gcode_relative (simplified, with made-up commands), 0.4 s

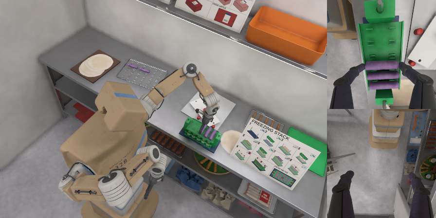R 283 -34 242, 0 0 -100, 0 100 0, 126, tips 0 -74 146, 0 74 147. L 321 506 117, 0 0 -100, 0 100 0, 77, tips 0 48 146, 0 -45 147. Base. Camera 472 -456 1414, -27 57 -78, 85 53 9

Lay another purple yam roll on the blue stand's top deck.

T2 G91 G1 X0.0 Y0.2 Z-7.9 A0.0 B0.0 C0.0 S61.5
T2 M100 (index) 0.0 -2.1 0.0
